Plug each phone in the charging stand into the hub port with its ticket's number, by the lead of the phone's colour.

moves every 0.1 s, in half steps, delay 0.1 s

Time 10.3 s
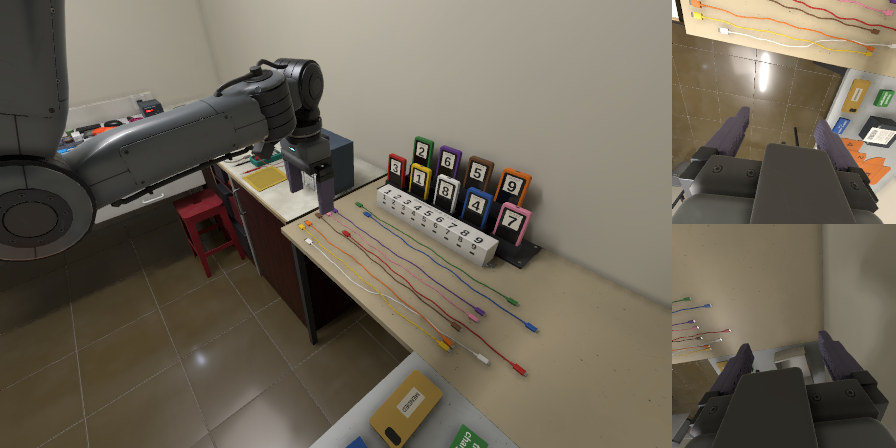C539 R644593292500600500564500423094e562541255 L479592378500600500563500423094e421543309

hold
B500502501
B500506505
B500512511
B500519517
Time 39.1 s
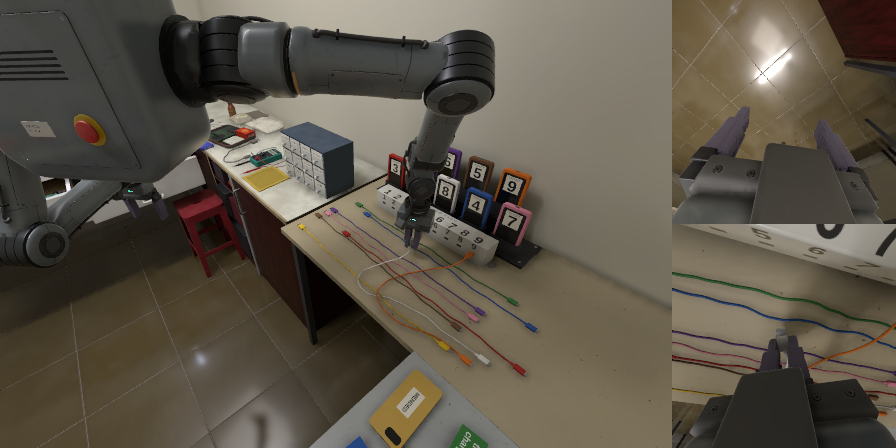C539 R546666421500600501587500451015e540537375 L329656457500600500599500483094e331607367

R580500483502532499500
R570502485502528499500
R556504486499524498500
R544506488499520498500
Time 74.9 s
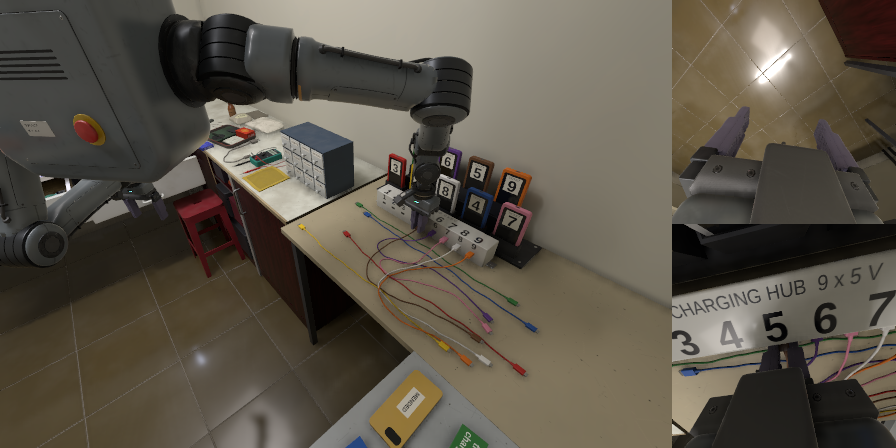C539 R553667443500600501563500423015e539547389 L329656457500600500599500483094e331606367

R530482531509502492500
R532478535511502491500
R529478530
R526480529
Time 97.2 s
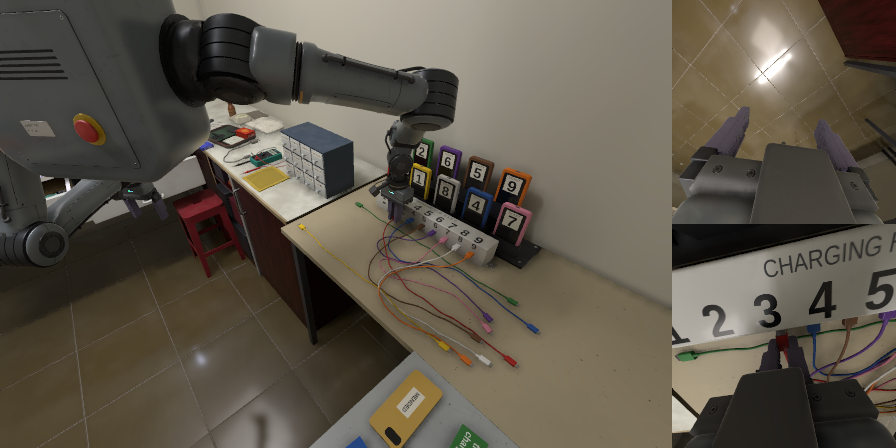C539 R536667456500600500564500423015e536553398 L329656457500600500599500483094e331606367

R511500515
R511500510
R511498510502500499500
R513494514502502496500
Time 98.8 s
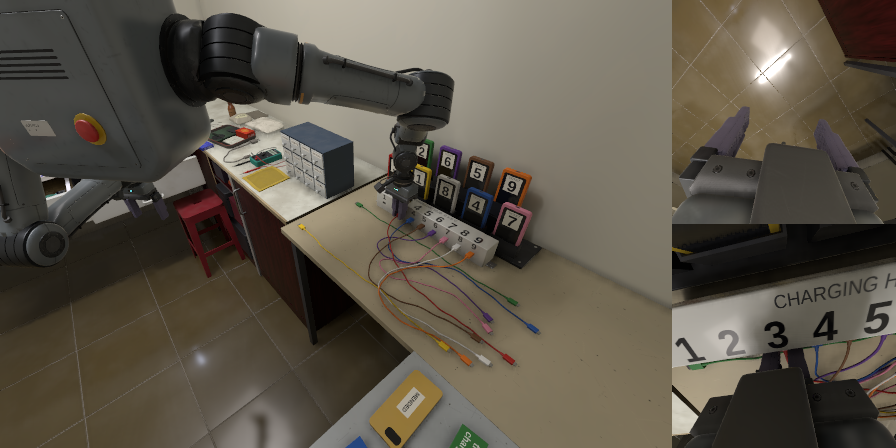C539 R540667460499600500564501423015e535554401 L329656457500600500599500483094e331606367

R497500499500500500510
R497500499500500500507
hold
hold
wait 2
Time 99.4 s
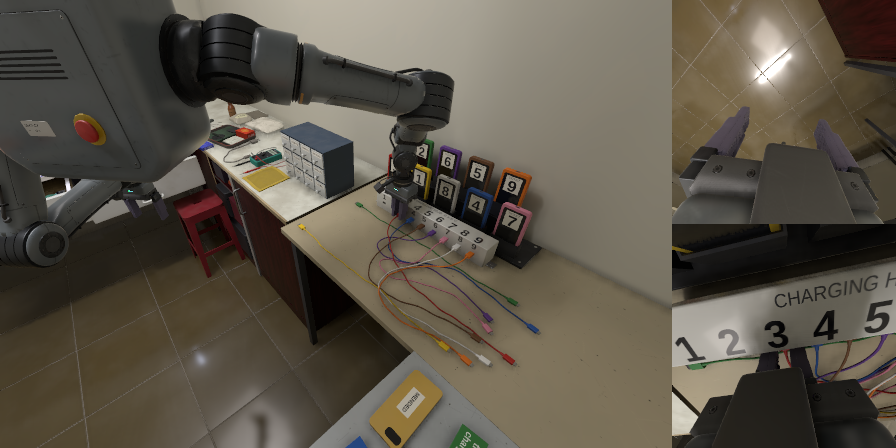C539 R540667460499600500564501423022e535554401 L329656457500600500599500483094e331606367

R502500499
hold
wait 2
R499488498
R497476499500498500500
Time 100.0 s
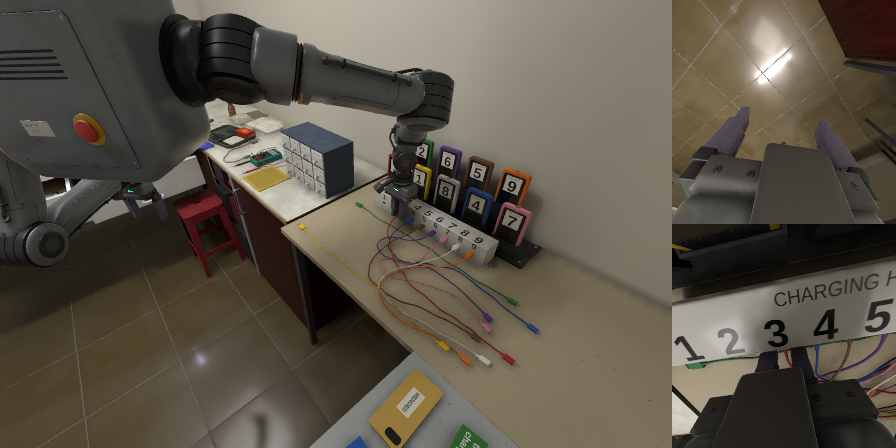C539 R539667460499600500564501423022e535554401 L329656457500600500599500483094e331606367

R493462504500490500500
R484454509500482500500
R479462515500474500500
R476480519500468500500
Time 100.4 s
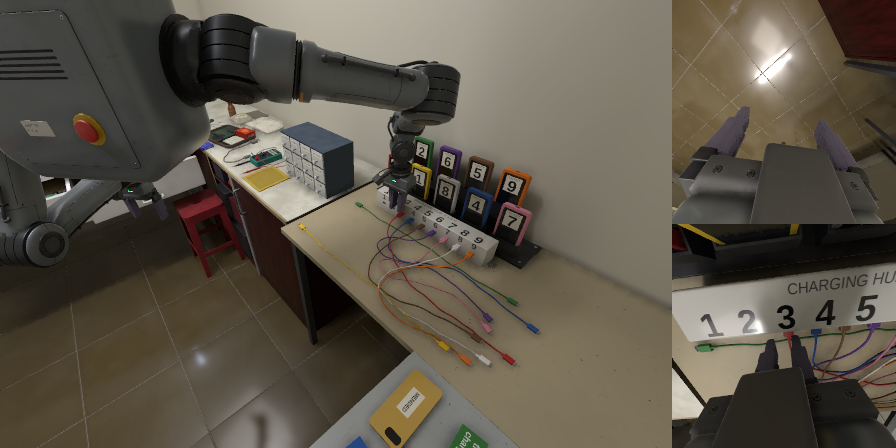C539 R537659461499600500571501429022e537551399 L329656457500600500599500483094e331606367

R474492522500464500500
R474500522500464500500
R474500522500464500500
R474500522500464500500e493500527
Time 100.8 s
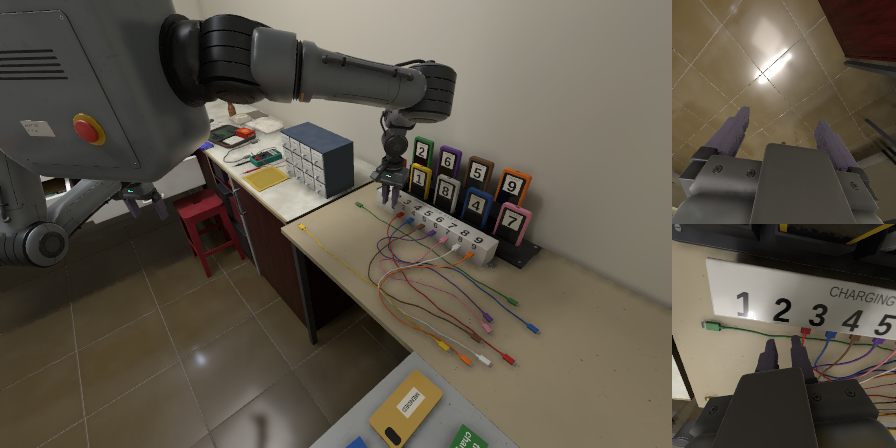C539 R532657466499600500587501451022e536551402 L329656457500600500599500483094e331606367

R475500521500464500500
R474500522500464500500
R475502521500464500500
R474502522500464500500
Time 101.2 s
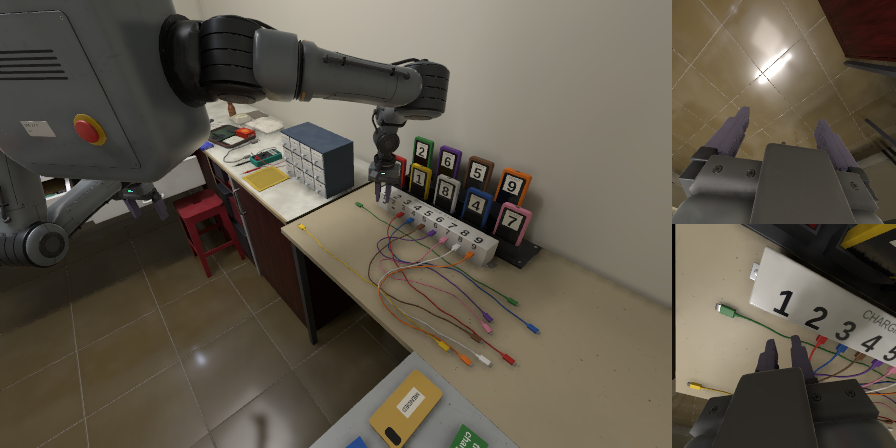C539 R526657471499600500597501477022e534551407 L329656457500600500599500483094e331606367

R475500521500464500500
R476500523500464500500
R476502523500464500500
R475504521500464500500
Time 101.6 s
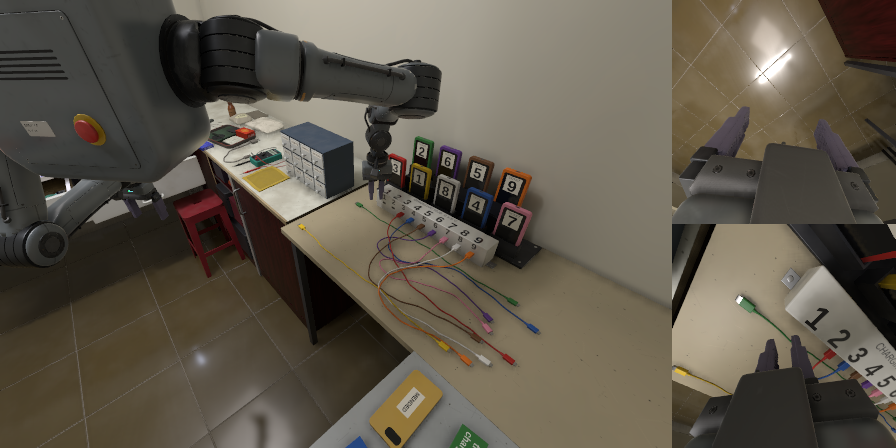C539 R521657476499600500600501505022e532553412 L329656457500600500599500483094e331606367

R475506521500464500500
R475508521500464500500
R477508520502464499500
R477510520502464499500
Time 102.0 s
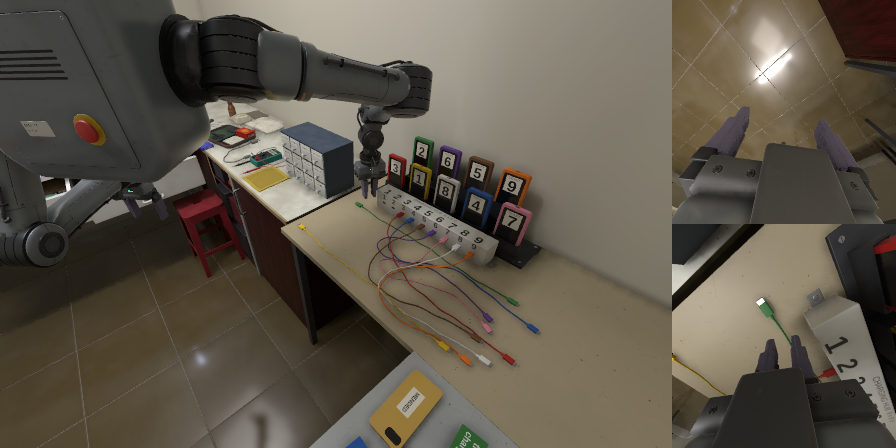C539 R515659481499600500595501532022e529554418 L329656457500600500599500483094e331606367

R479514519500466500500
R481514518500468500500e486498527
R483512515500472500500e486500524
R488508512499478498500
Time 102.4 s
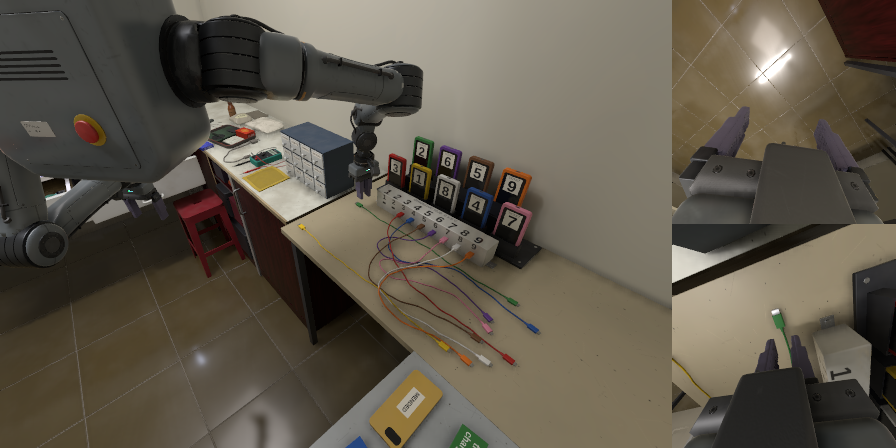C539 R511662485500600500583500555022e526555423 L329656457500600500599500483094e331607367

R491506508500486500500
R493504504500490500500
hold
hold
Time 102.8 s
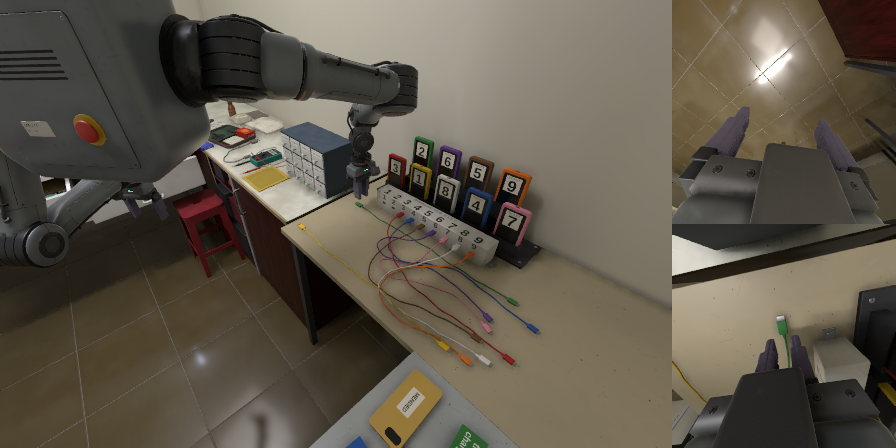C539 R509663487500600499577500564022e525555426 L329656457500600500599500483094e331606367

hold
R500506500
R498512501
R498520501
R498526501503502501500
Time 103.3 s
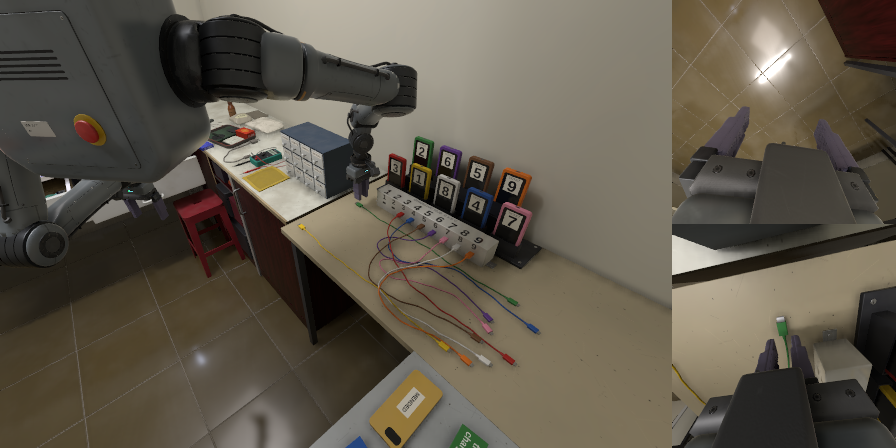C539 R509664487500600500577500564022e524556426 L329656457500600500599500483094e331606367

R499532498
R500532500
R498528501
R499522503
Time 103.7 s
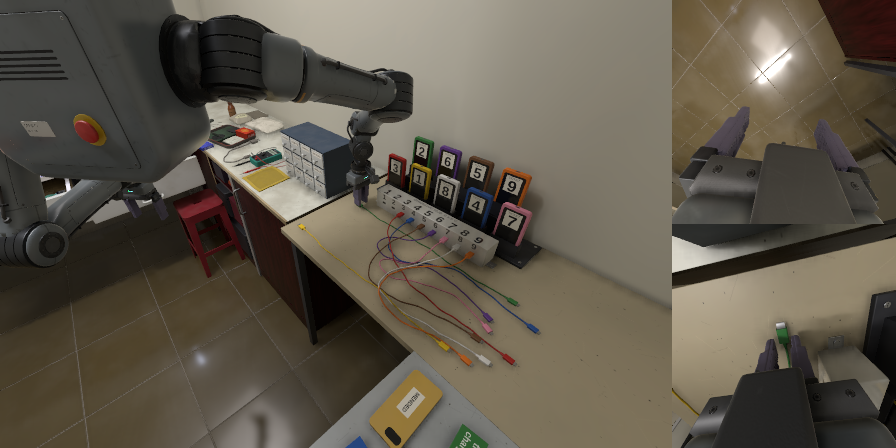C539 R509671487500600501578500563022e522560427 L329656457500600500599500483094e331606367

R500514500
R499508498
R500504500
hold
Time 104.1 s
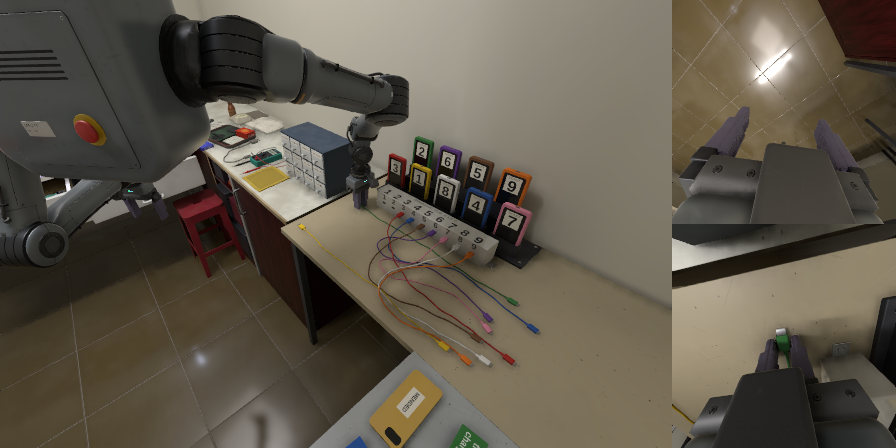C539 R509674487500600501578500563022e521561428 L329656457500600500599500483094e331606367

hold
hold
R500500500500500500478
hold
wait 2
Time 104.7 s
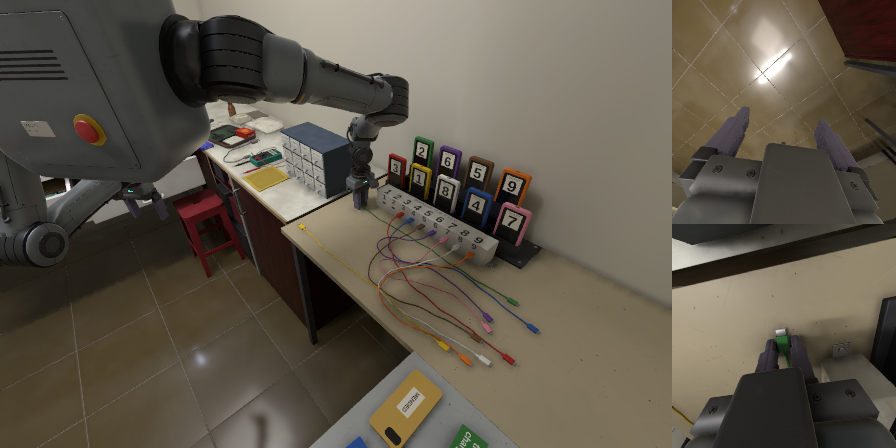C539 R509674487500600501578500563020e521562428 L329656457500600500599500483094e331606367

hold
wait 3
R499496498500504500500
R499492498500510500500
R498486497500516500500
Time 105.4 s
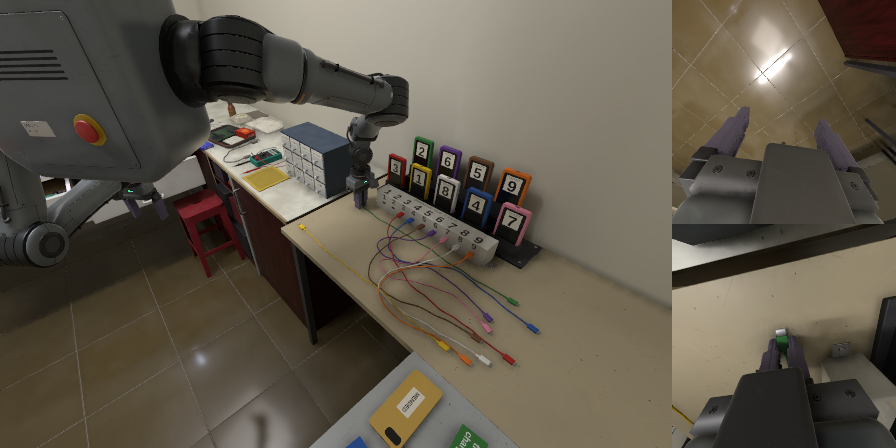C539 R509674487500600501578500562015e521561428 L329656457500600500599500483094e331606367

R495482496500522500500
R498480492500530500500
R500480488500534500500
R502482487498536501500
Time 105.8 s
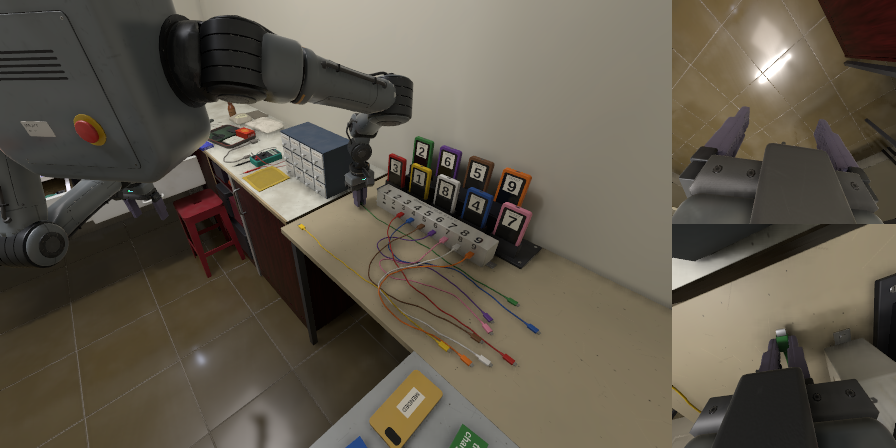C539 R508670486500600501588499548015e523561425 L329656457500600500599500483094e331606367

R505484485498536501500
R509488483500536500500
R513492483500536500500e514494480
R517494481500534500500e513492483
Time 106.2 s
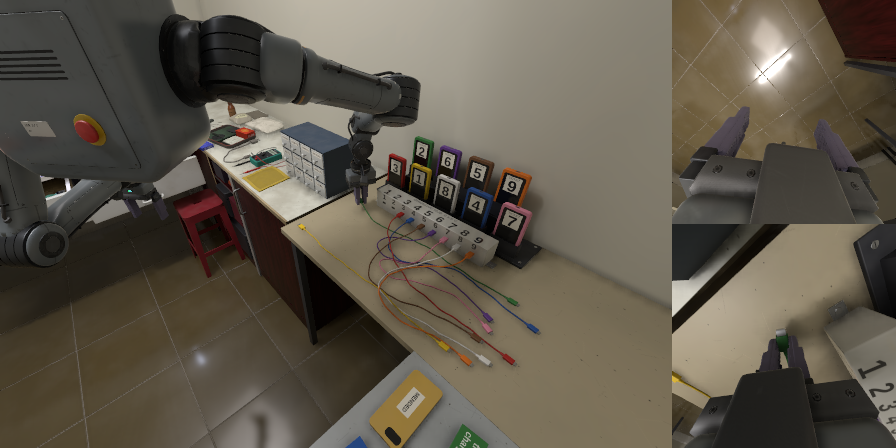C539 R509667483500600500598500522015e525560421 L329656457500600500599500483094e331606367

R518496480500534500500e514494480
R522500478500536500500
R522500478500536500500
R522500478500534500500
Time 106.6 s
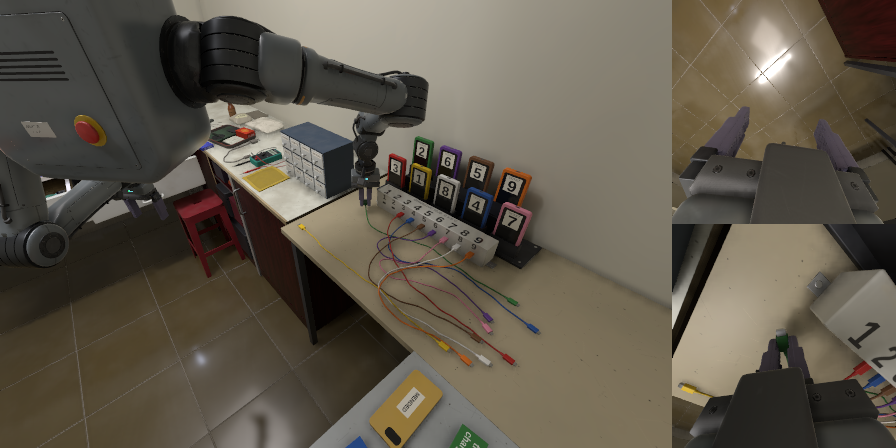C539 R513666478500600500600500495015e528559417 L329656457500600500599500483094e331607367

R524500477500534500500
R524500477500536500500
R522500478500536500500
R523500480500536500500
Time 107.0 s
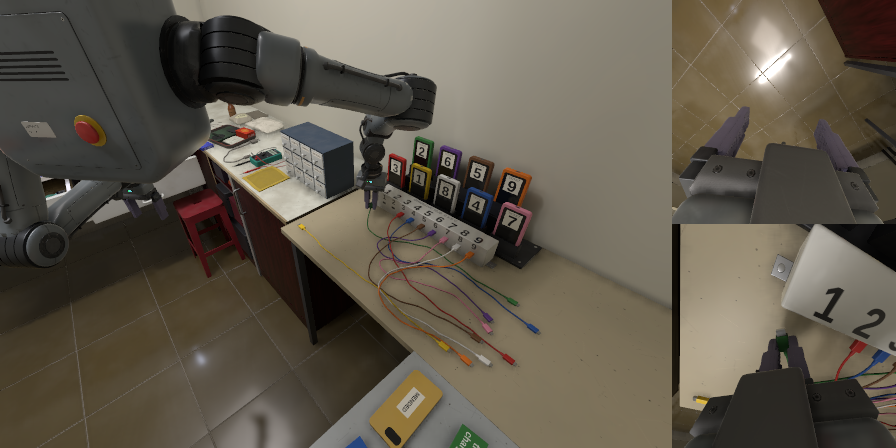C539 R518666473501600500595500468015e531558411 L329656457500600500599500483094e331607367

R523502480500534500500
R524502481500534500500
R525502483500536500500
R524502486500532500500
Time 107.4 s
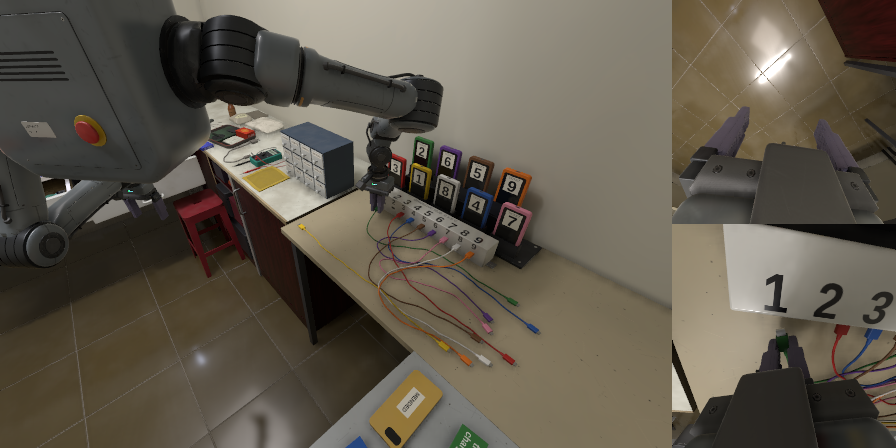C539 R523666469501600500583500444015e533558407 L329656457500600500599500483094e331607367

R521504488500528500500
R516504491500524500500
R515502494500518500500
R511502496500512500500
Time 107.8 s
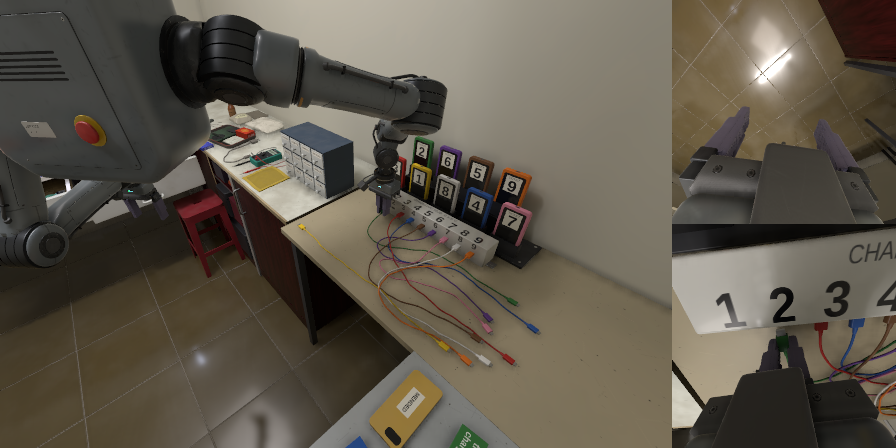C539 R527667466501600500568500427015e533558404 L329656457500600500599500483094e331607367

R506502499500508500500
R502500499
hold
hold
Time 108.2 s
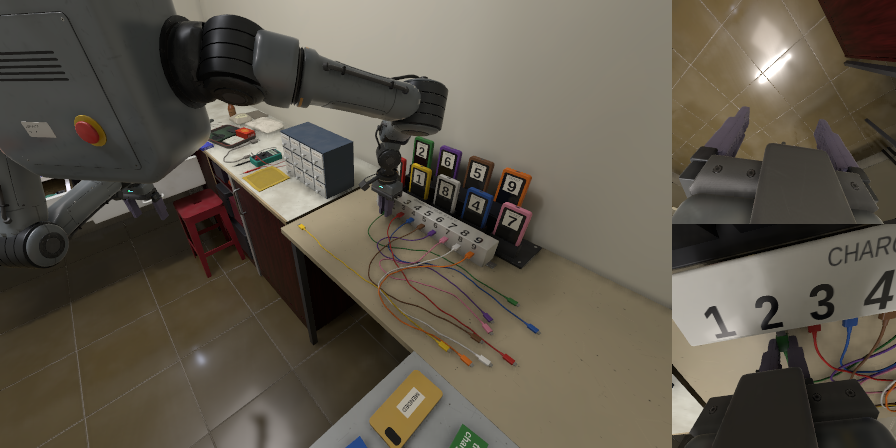C539 R529667465501600500564500423015e534558404 L329656457500600500599500483094e330607367

hold
R504500507
R510500513
R511500515
R512500512502502499500
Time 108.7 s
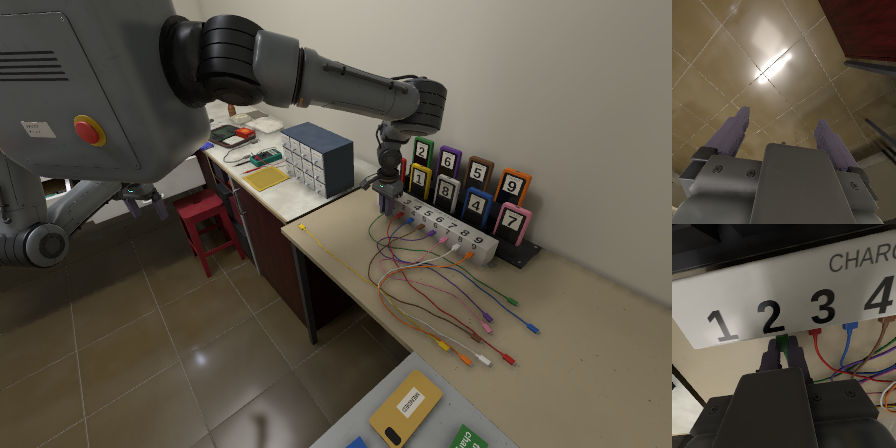C539 R530667466501600500564500423015e533558405 L329656457500600500599500483094e330607367

R511498510
R513494511502502496500e500492504
R522490517506502494500e503486505
R529484525508502493500e503490501
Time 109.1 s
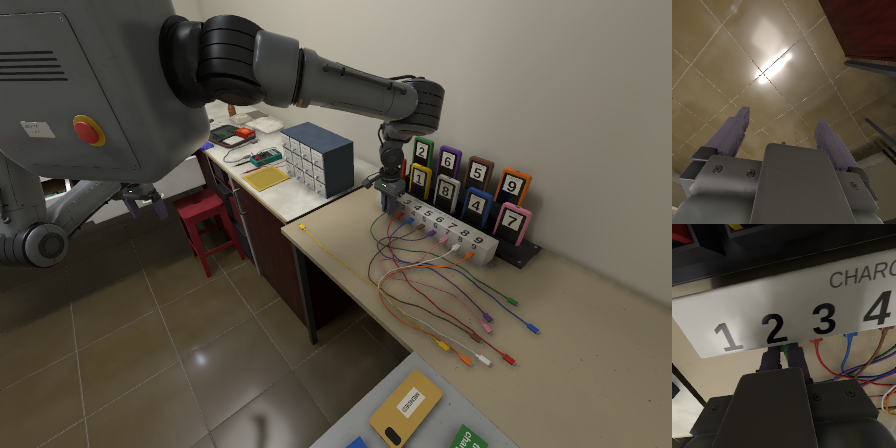C539 R532667468501600500563500422015e533558406 L329656457500600500599500483094e330607367

R535480528509504492500
R540478532510504489500
R540476532510504489500
R530480524508502493500
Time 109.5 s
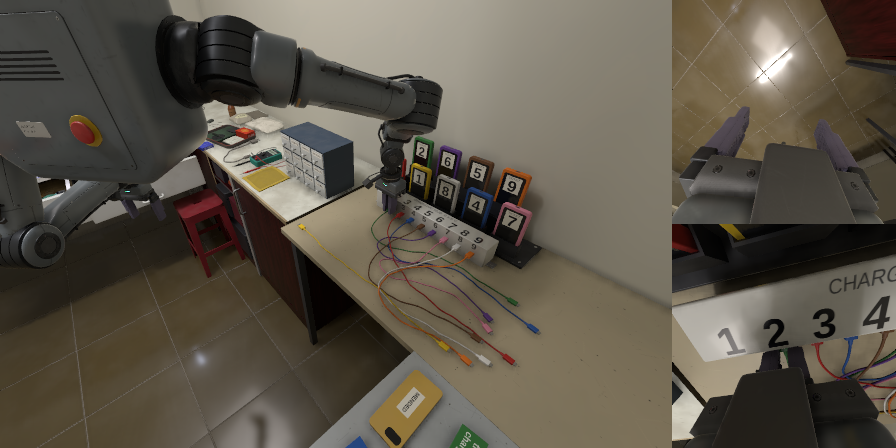C539 R533667469502600502562500422015e533557407 L328656456499600500599501483094e330606367

R516488512502500496500
R500498500497498502500
R498500497
hold
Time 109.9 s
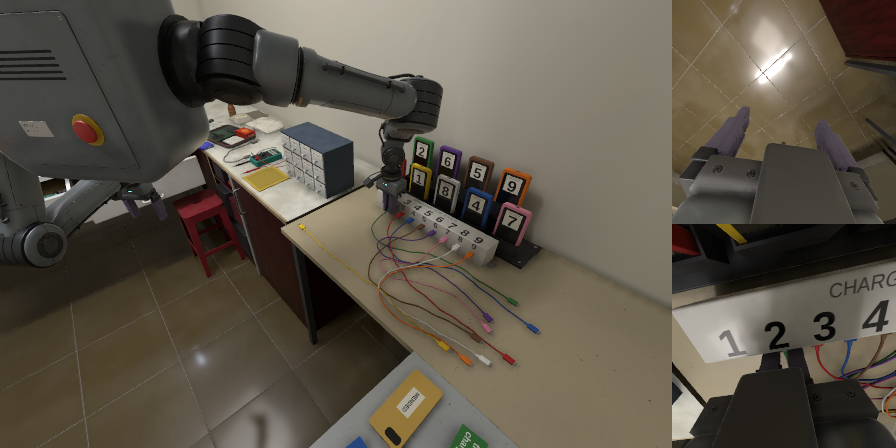C539 R533667469501600500563500422015e532558407 L329656457500600500599500483094e331606367

R499502498
hold
R499502498498500501510
R499502498498500501507
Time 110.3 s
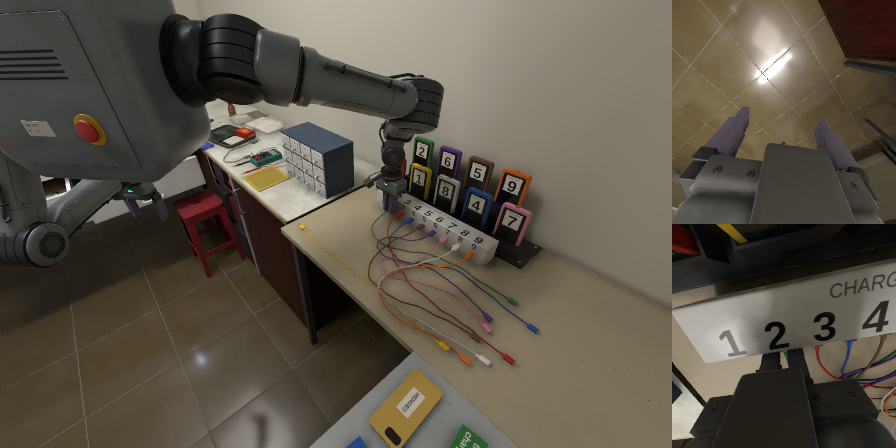C539 R533667469501600501563500422015e533558407 L329656457500600500599500483094e331606367

hold
hold
hold
hold
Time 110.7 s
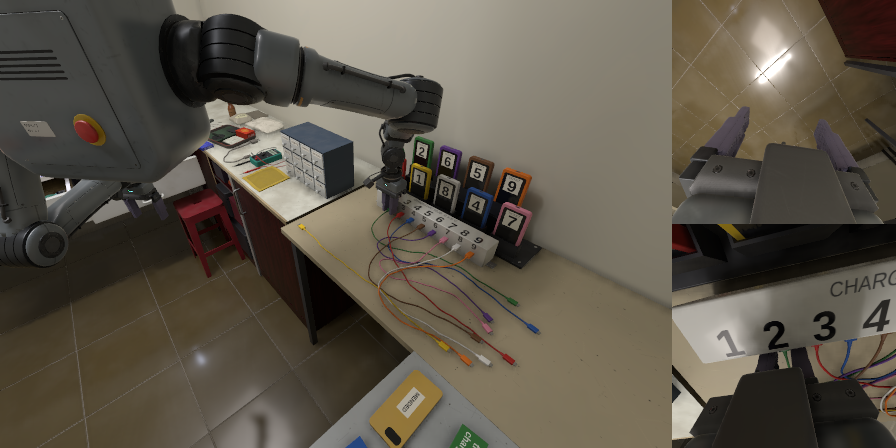C539 R533668469501600500563499422022e532558407 L329656457500600500599500483094e331606367

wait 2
R497488499
R495474499500498500500
R488458495500492500500
R473450493500486500500
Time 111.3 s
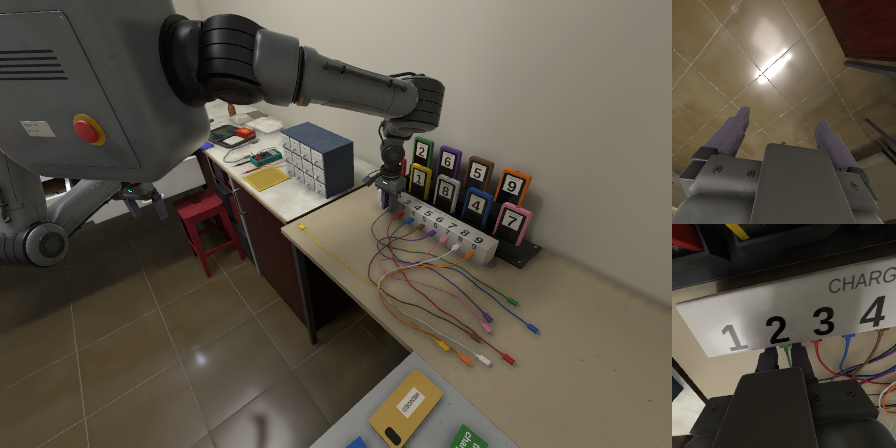C539 R532665469501600500564500423022e533557406 L329656457500600500599500483094e331606367

R455462489500476500500
R442484488500468500500
R439496487498464501500
R439500487498464501500
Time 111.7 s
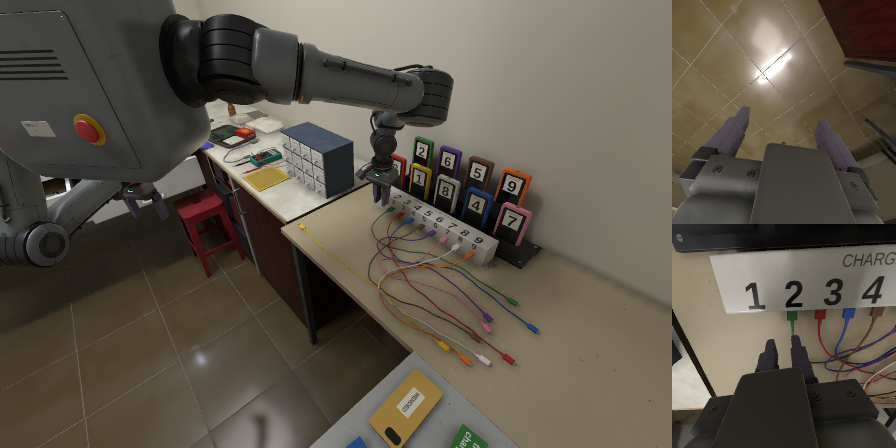C539 R523657467501600500576500435022e535553403 L329656457500600500599500483094e331606367

R438502490500464500500
R438502490500464500500
R437502488498462501500e495502515
R437500488498462501500
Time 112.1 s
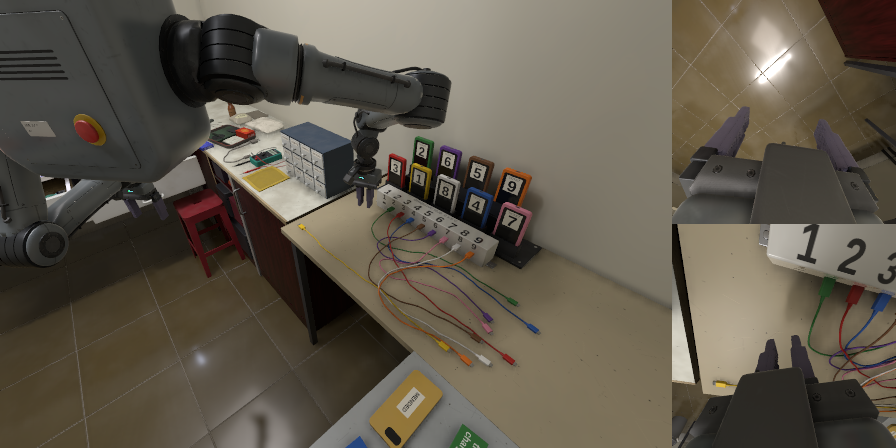C539 R510657465501600500591499458022e534555404 L329656457500600500599500483094e331606367

R438500490500464500500
R440500489500464500500
R439502487500464500500
R438500490500464500500
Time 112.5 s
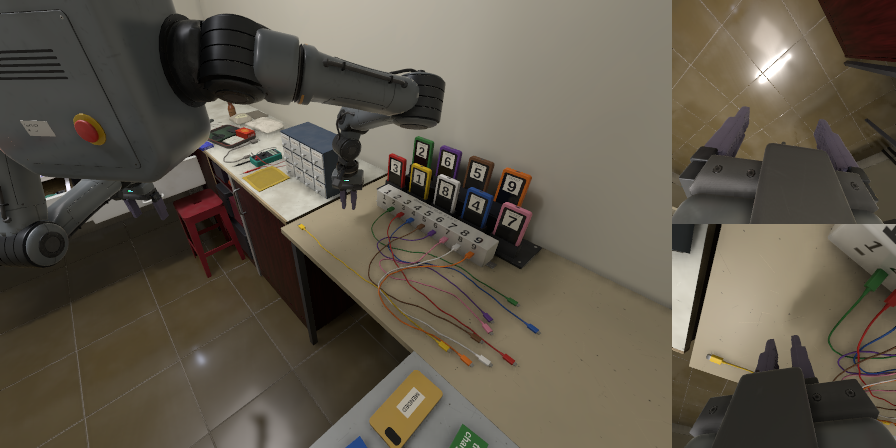C539 R496657462501600500599499486022e533556408 L329656457500600500599500483094e331606367

R438500490500464500500
R438500490498464501500
R439502487498464501500
R438502490500464500500
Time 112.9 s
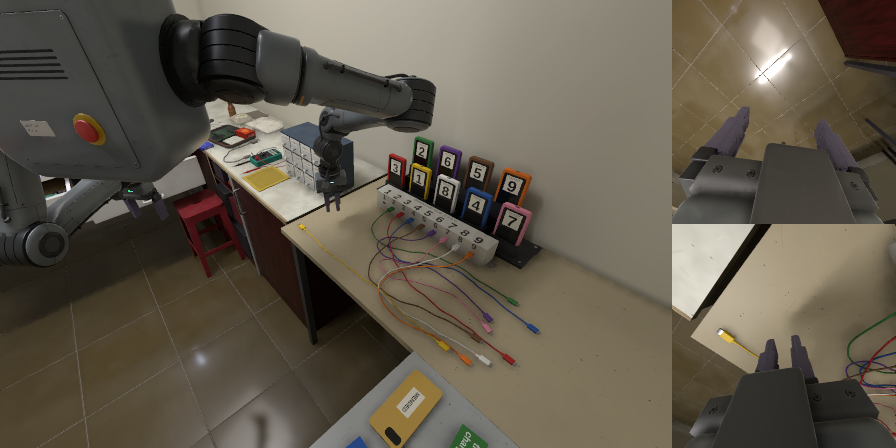C539 R483657460501600500599499514022e530560412 L329656457500600500599500483094e331606367

R440504489500464500500e480512533
R441506490500464500500
R446512490500466500500
R450516490498468501500
